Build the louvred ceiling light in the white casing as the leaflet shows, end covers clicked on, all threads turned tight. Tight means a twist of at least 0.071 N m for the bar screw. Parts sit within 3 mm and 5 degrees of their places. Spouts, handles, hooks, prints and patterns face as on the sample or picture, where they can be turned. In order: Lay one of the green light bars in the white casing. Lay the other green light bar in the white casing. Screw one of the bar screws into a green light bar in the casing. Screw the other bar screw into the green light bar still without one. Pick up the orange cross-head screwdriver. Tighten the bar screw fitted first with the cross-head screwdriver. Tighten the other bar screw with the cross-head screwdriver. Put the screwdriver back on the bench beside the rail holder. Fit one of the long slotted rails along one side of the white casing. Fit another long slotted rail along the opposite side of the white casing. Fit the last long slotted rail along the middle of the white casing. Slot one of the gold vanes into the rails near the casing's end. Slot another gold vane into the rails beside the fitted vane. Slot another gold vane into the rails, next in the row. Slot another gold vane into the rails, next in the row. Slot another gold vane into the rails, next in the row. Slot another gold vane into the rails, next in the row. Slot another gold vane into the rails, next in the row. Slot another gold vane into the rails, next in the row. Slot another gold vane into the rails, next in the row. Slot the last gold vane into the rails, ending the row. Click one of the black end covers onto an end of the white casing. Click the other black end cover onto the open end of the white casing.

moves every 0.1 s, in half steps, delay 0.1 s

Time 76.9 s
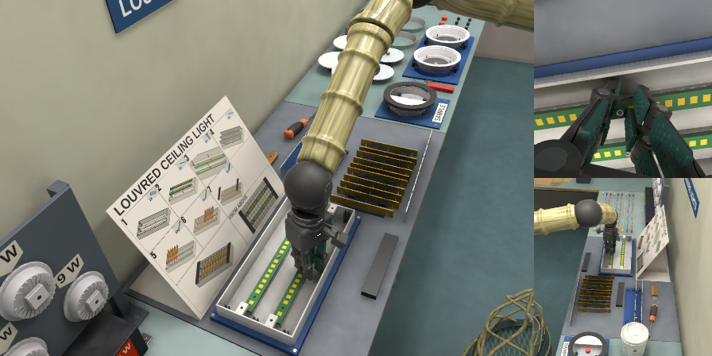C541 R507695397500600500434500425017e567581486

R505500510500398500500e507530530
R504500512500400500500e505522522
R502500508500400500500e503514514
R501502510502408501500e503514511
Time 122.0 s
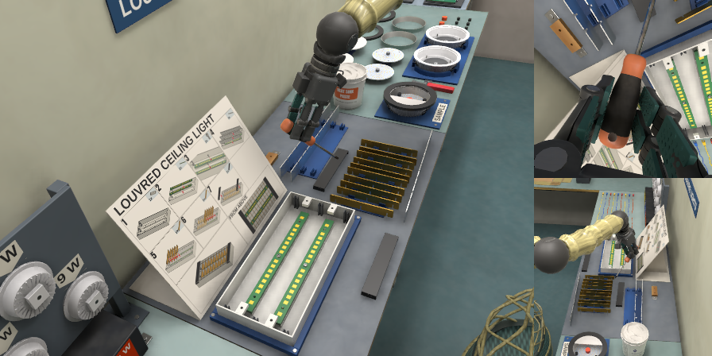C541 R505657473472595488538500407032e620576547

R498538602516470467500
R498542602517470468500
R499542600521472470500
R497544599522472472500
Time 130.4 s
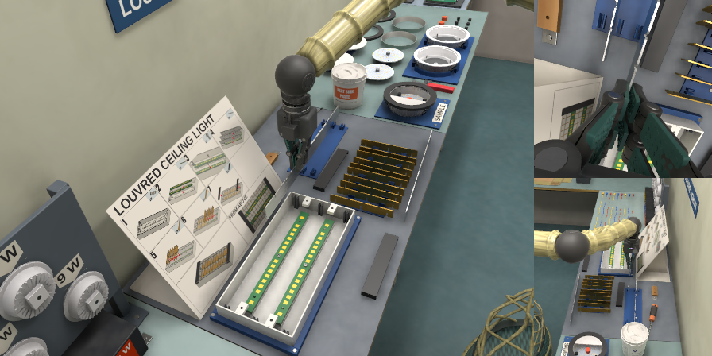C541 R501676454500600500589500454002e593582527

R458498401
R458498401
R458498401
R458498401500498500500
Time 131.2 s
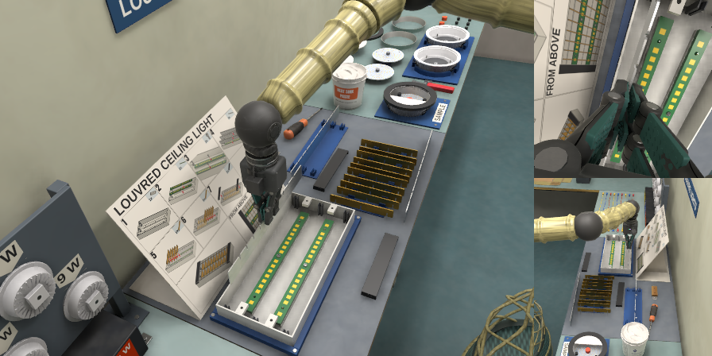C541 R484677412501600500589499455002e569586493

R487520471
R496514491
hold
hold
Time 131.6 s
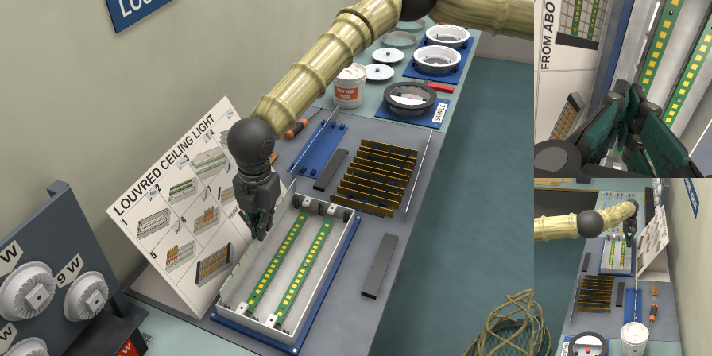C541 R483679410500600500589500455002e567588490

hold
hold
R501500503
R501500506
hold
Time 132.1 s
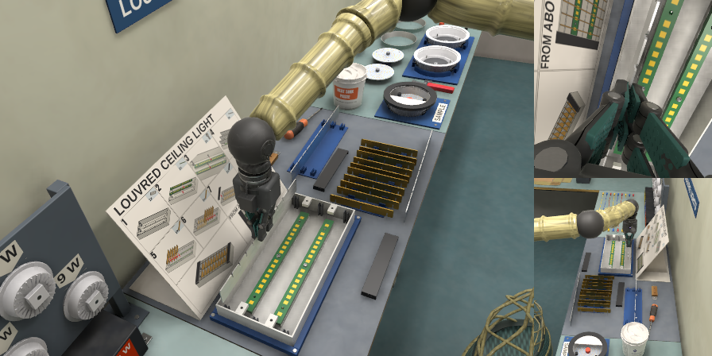C541 R483679411500600500589500455002e568588490

hold
hold
R501504498496500502500
R501510498493500503500
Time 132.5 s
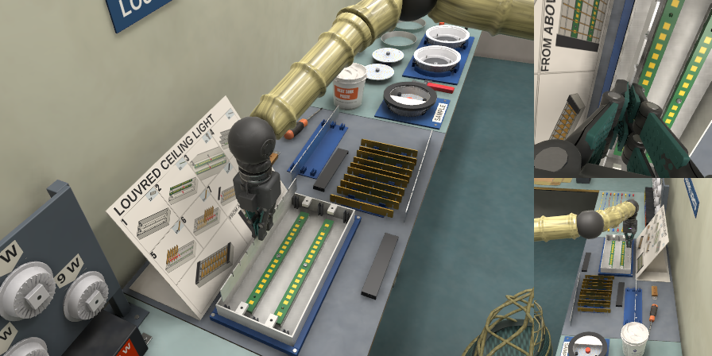C541 R483680411500600499589500455002e568588491

R500512500
R500510500497500501500
R502508501499500502500
R502504504
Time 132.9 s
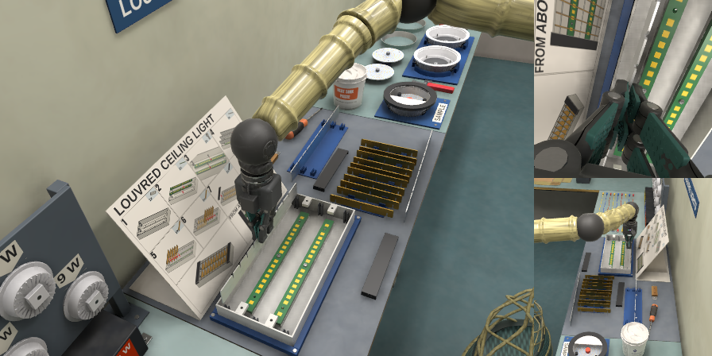C541 R483682411499600496589500455002e568590493

R502502504
R502504504503500499500
R503508502504500498500
R502510501505500496500
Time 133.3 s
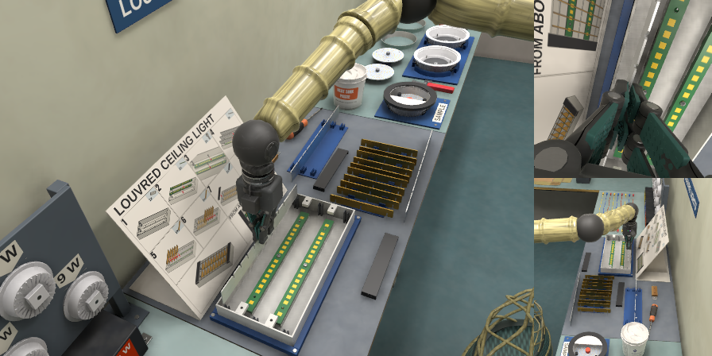C541 R483683411499600497589500455002e568590492

R500512500504500498500
R499516502
R500522500503500499500
R500526500
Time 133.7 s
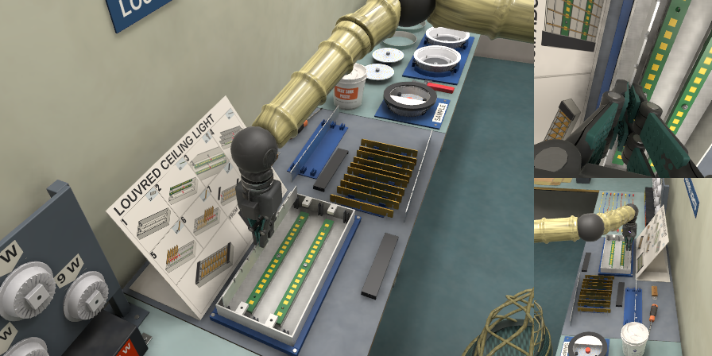C541 R483686411500600499589500455002e567592490

R500530500
R500528500
R500522500
R500514500
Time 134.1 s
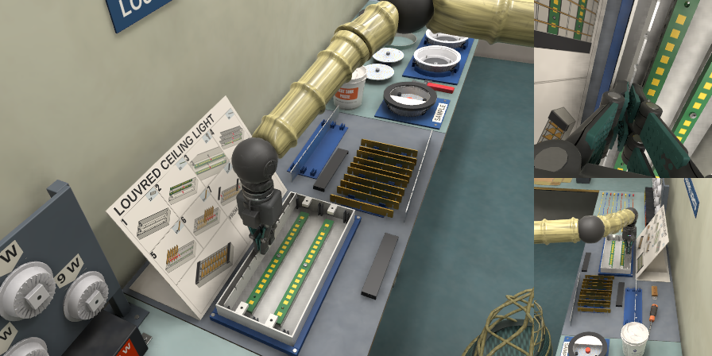C541 R483693411500600500589500455002e566595489

R500506500
R500502500
hold
hold
R500502500500500500509
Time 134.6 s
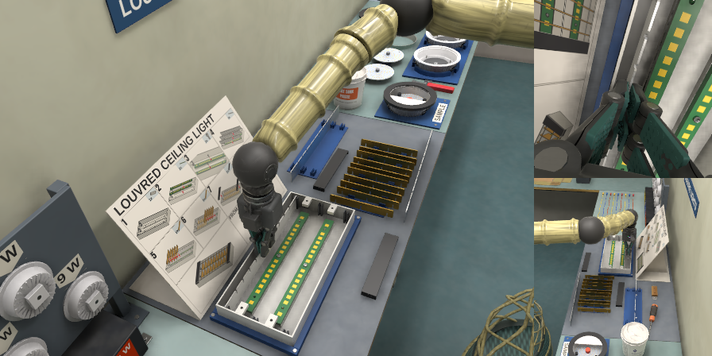C541 R483694411500600500589500455002e566596489

hold
R500496500
R500480500
R504462509
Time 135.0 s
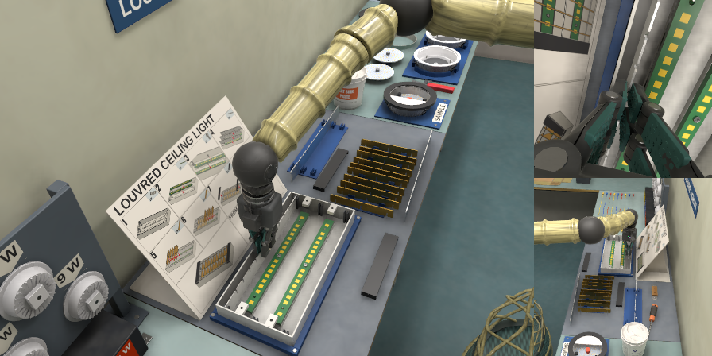C541 R483692411500600500589500455005e566595489

R510444525
R520448548
R529470575
R535488592500502500507
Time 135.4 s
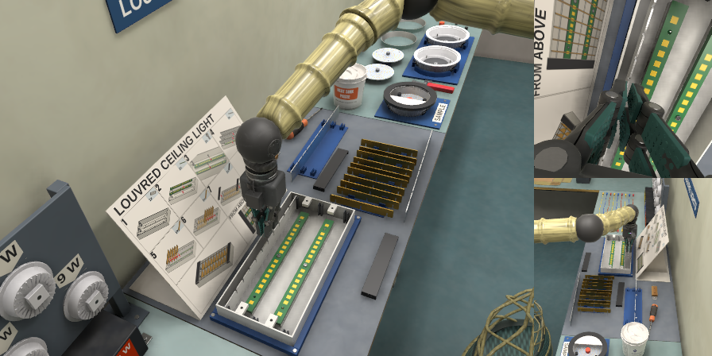C541 R487683421500600500589500455005e572588499

R538494599e550494583
R539492597
R537490596
R538490599501500498505
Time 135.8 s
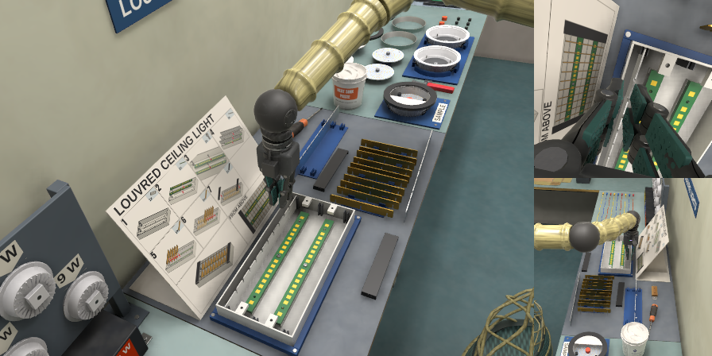C541 R495681442499600500589501455012e584586517

R538492599
R536492598
R536492598
R537492596500502500505
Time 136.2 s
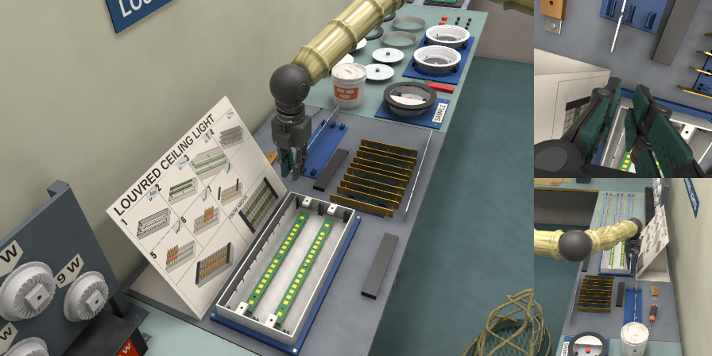C541 R503679464500600500589500455017e597584531

R537492596
R537492596e567506556
R537492596
R537492596499500497508
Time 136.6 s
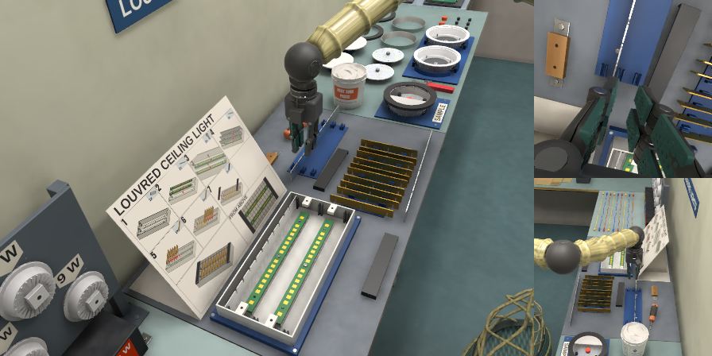C541 R512677488499600500589500454025e612584543

R537490596
R536492593
R534492589
R527494573
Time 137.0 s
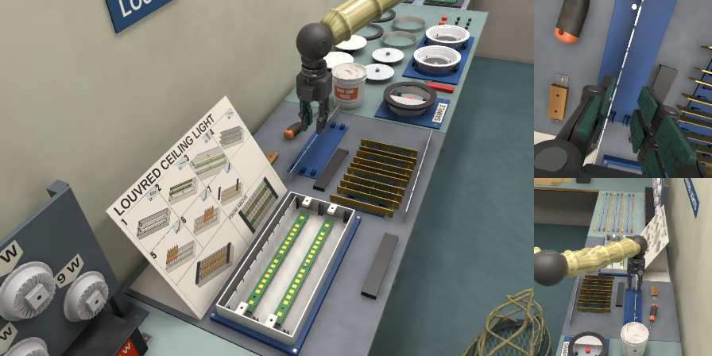C541 R520676508500600499589500454030e626584552

R519496549
R510498525503502499500
hold
R500498500
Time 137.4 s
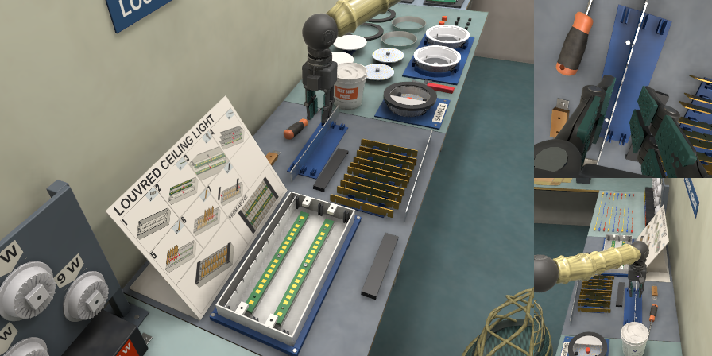C541 R522675513500600500588500453030e631584554

R500498500500500500500
hold
R501500498500500500486
R498500496
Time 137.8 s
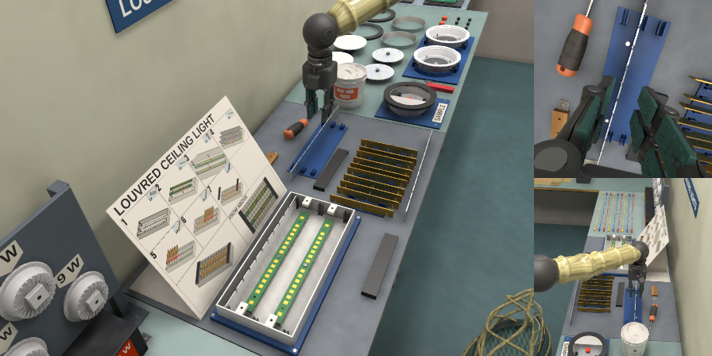C541 R522675514500600500588500453018e631584554

hold
hold
R499504497
R499514494
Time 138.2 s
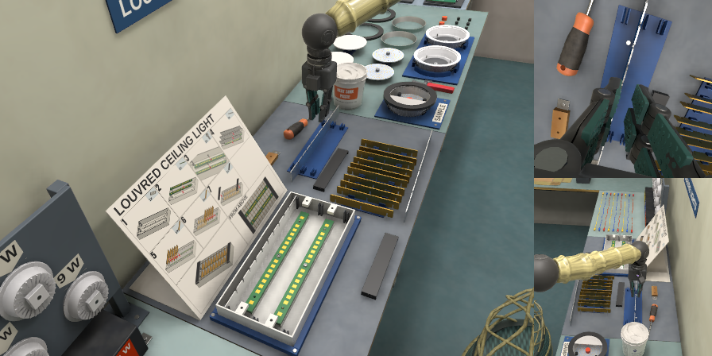C541 R521676513500600500588500453016e630584554

R495532492
R493552489500498500500
R492560490e483532497
R496554495
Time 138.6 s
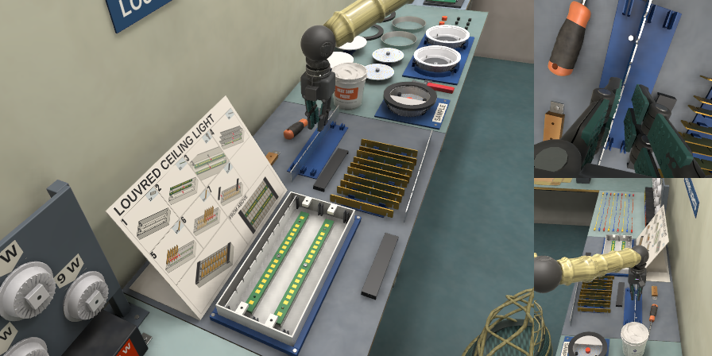C541 R520686511500600500589499454016e627589553

R499542497
R499530497
R501518498
R500506500
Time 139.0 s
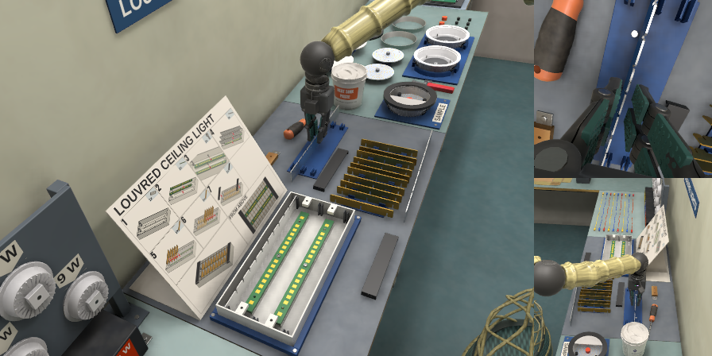C541 R520693511500600500589500454016e625592553

hold
R499498497500500500484
R499498497
hold
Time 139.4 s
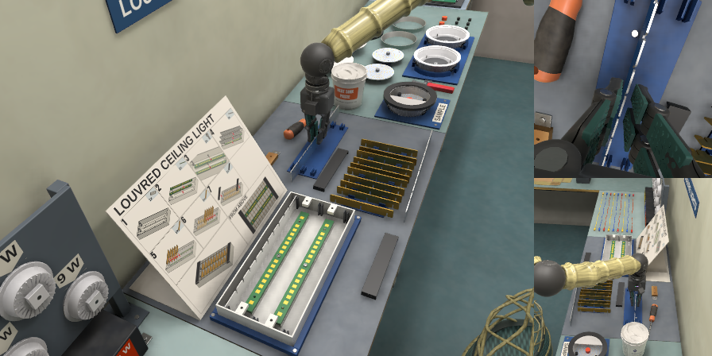C541 R520693511500600500589499454001e625592553

hold
R500496500
R500484500
R501468498
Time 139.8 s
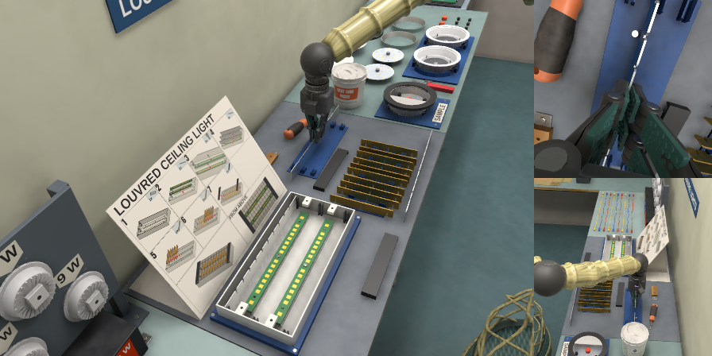C541 R520692511500600500589500454001e625591553

R501442498
R501426494
R499434464
R497458430
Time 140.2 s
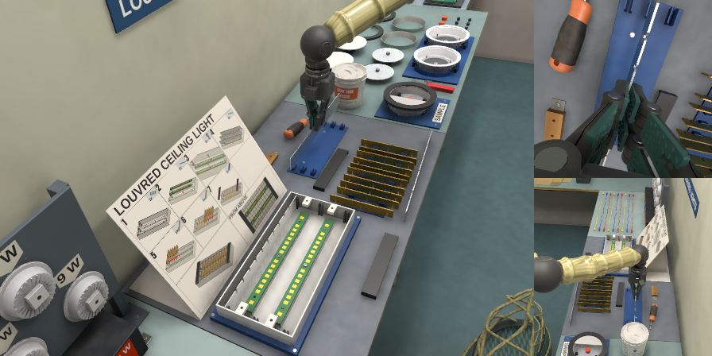C541 R520678506500600500589500454001e627585553

R493480406
R492492396e454492472
R492498391e451498469
R492498391
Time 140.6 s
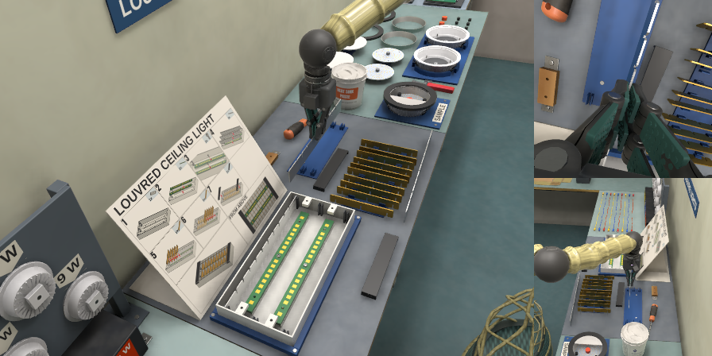C541 R518676487500600500589500454001e617583547

R494498393
R494500393
R492500391500498500500
R492500391
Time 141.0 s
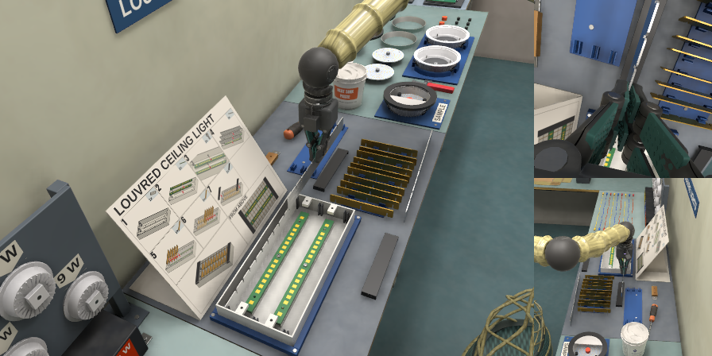C541 R517676463500600500589500454001e605580537

R494498393e445500452
R494498393
R494498393
R493498394
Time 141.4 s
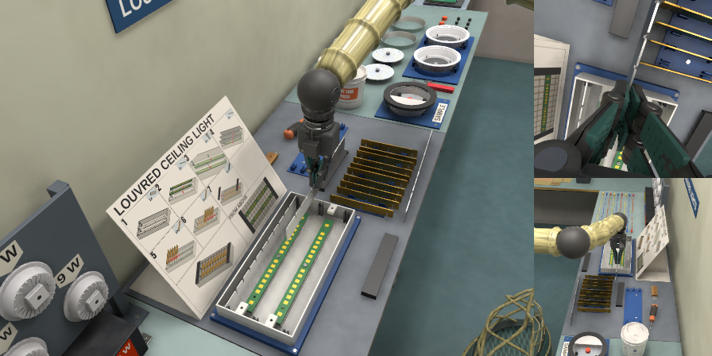C541 R515676437501600500589500455001e592580525

R493498394
R494498393
R493498394
R492500396499498502500e452508430
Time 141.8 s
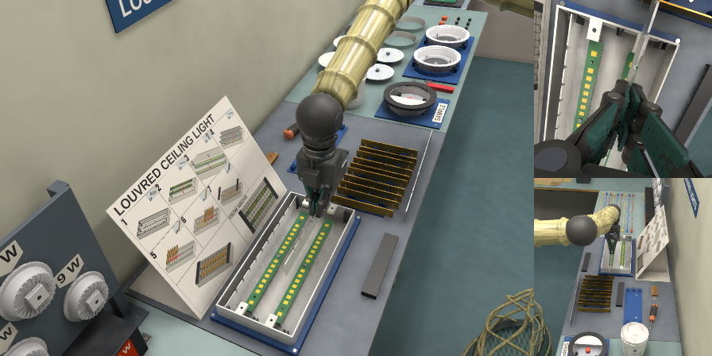C541 R514676416501600500589500455001e580579509

R492502399
R494504407
R497512437
R498518468
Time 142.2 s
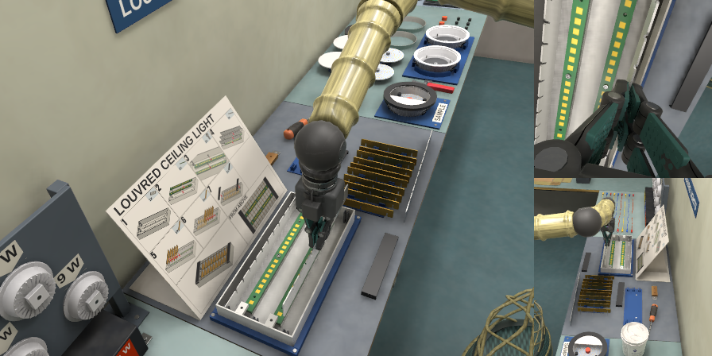C541 R512678396500600500589500455001e572580496

R499514490
hold
hold
hold
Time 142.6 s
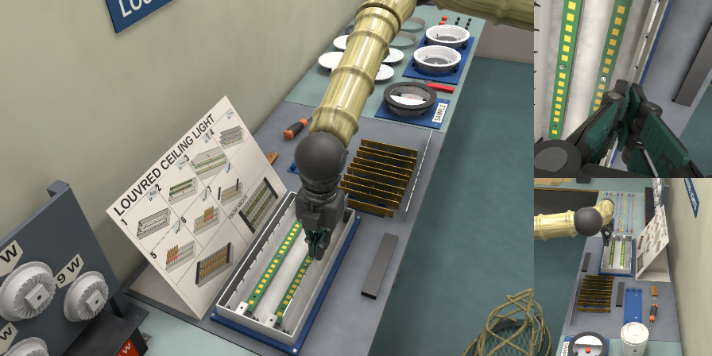C541 R512679396500600500589500455001e571582495

R501504498497500501500
R500510500493500503500
R500514500
R500512500
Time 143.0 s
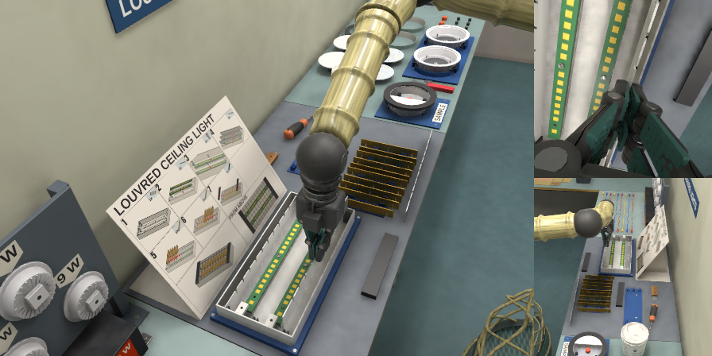C541 R512681396499600497589500455001e571583496

R502508501
R503506502
R504504505
R502502504
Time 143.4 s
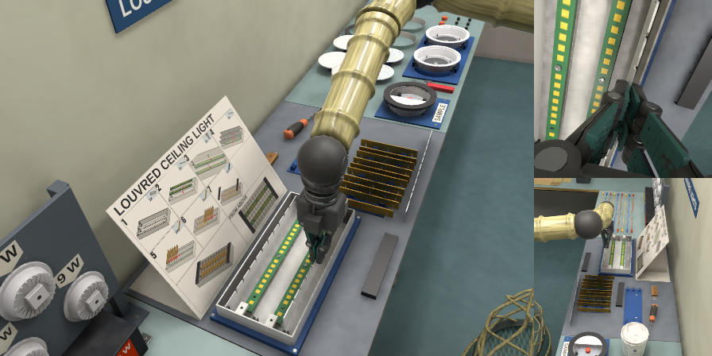C541 R513683396498600497589500455001e571584497

R501506503504500498500
R500510500
R500514500506500499500
R498516499
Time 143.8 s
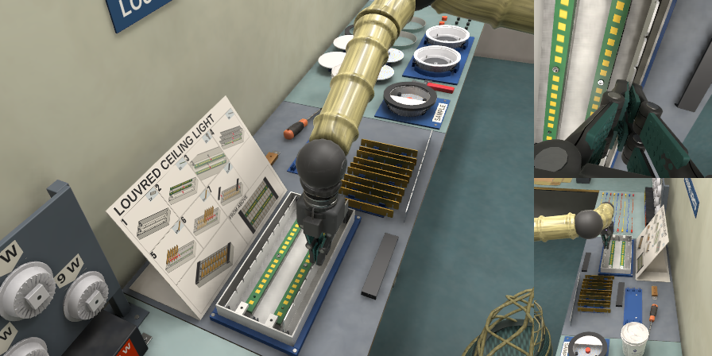C541 R512685396500600499589500455001e570585495

R498522499
R500526500
R500526500
R499526497
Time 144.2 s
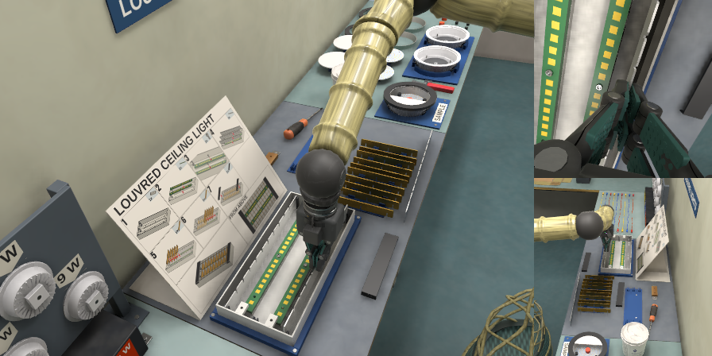C541 R512690396500600500589500455002e569587494

R499522497
R501516498
hold
hold
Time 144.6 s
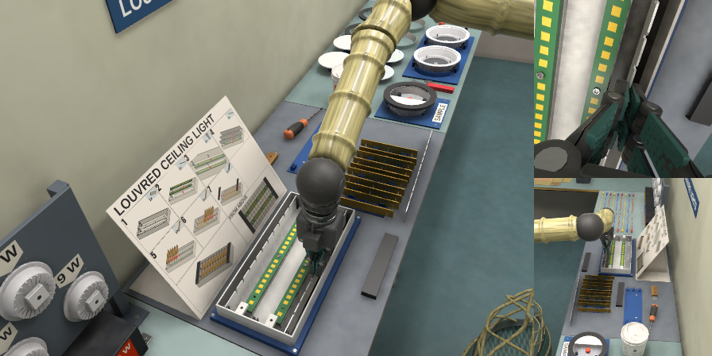C541 R512693396500600500589500455002e569589493

R500504500501500498509
hold
R500496500
R500478500500500500500
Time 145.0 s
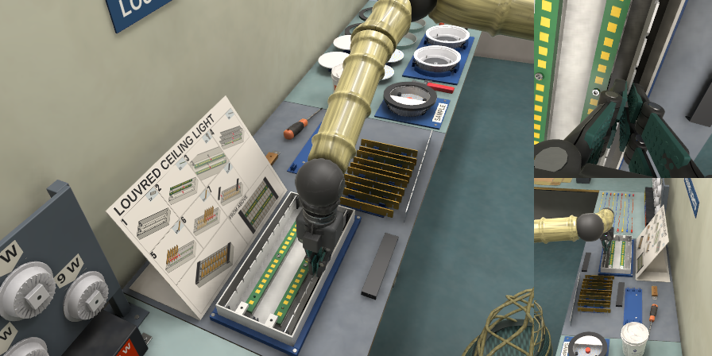C541 R512693396500600500589500455005e569589493

R511460509
R526446526
R544450546500500500505
R563470565e546476573
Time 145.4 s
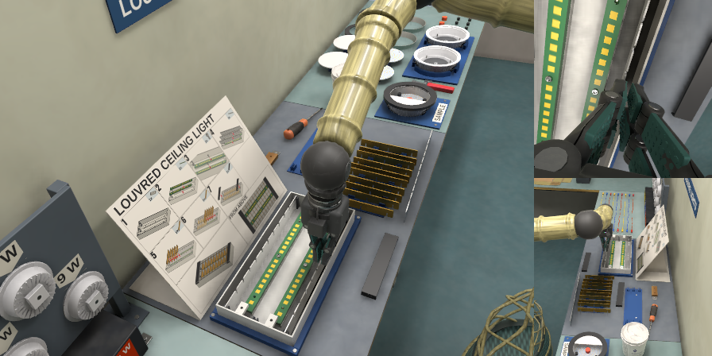C541 R518683401500600500589500455009e573582500

R574486579500498500500e557486587
R576492582
R577492581499498497505
R578492579
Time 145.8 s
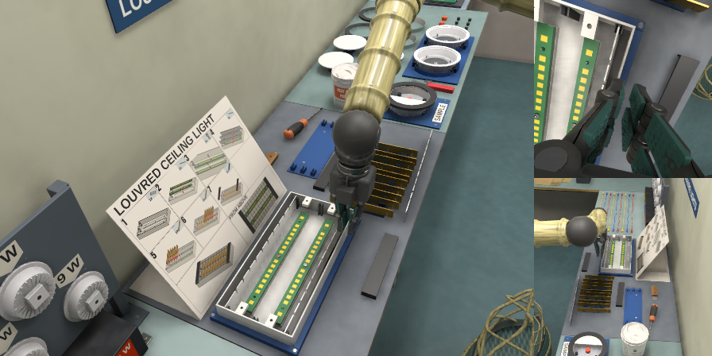C541 R536680421500600499590500457015e587578518

R578492584501500498500
R579492585
R579492582501500498506e585494576
R577492581501498498500e590500575
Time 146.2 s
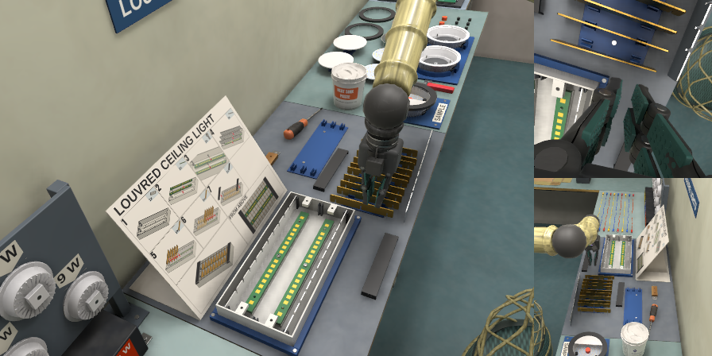C541 R551679436499600500590500457021e604576535

R576492582e597500572
R579492582e602504568
R579492582501500498509
R577492581
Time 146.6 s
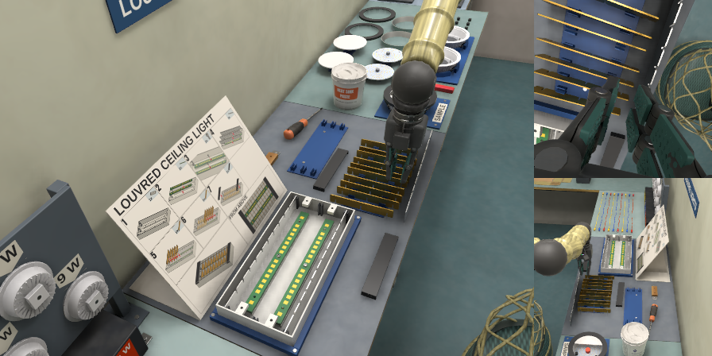C541 R567677454499600500590501457031e627576551

R575492580501498498500
R573492576
R561494564
R541496544e576518526
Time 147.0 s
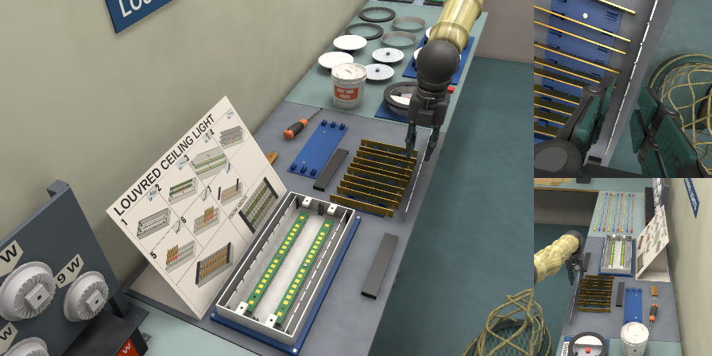C541 R583675470499600500591501458030e653579561

R522498525
hold
hold
hold
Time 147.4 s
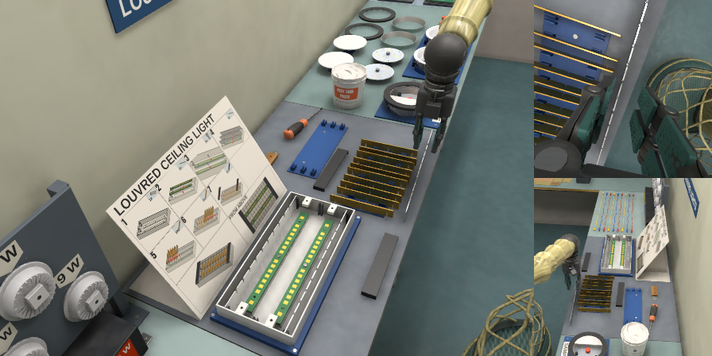C541 R585675474500600500591500458030e658580563

hold
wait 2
R498500496
hold
hold
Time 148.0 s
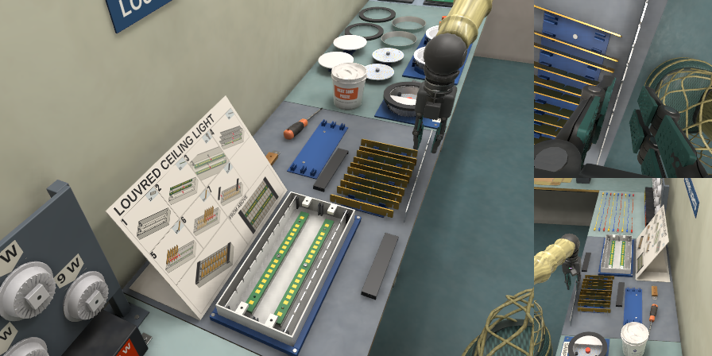C541 R585675473500600500591500458030e657580563

hold
R500498500500500500486
hold
hold
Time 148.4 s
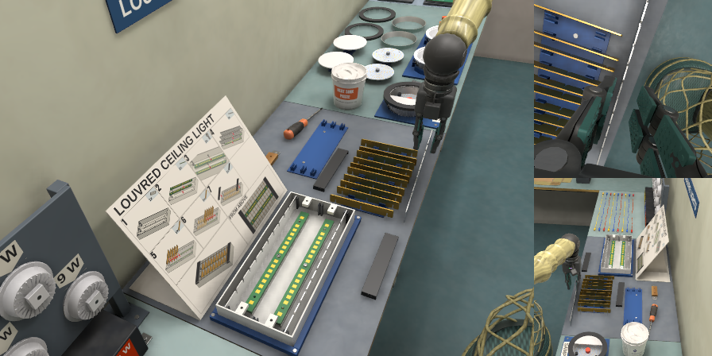C541 R585675474500600500591500458015e658580563

hold
R501502498
R499510497
R498524496
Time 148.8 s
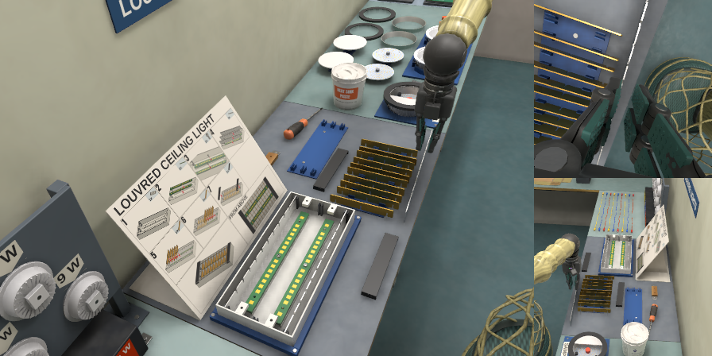C541 R585676473500600500591500458016e657580563

R495544492
R492560490
R494560491
R499550494
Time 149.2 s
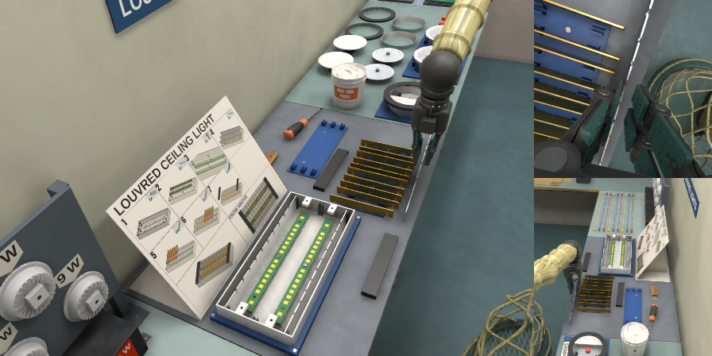C541 R584689472500600500591500458016e650584562

R501536498
R500524500e496520502
R498512499e499516502
R498504499e501504503
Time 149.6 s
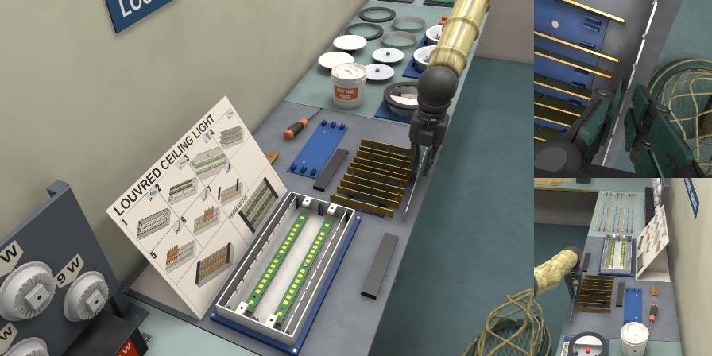C541 R584693472500600500591500458016e648588562

R499500497500498500500e501498503
R501500498500498500484e500498500
hold
hold
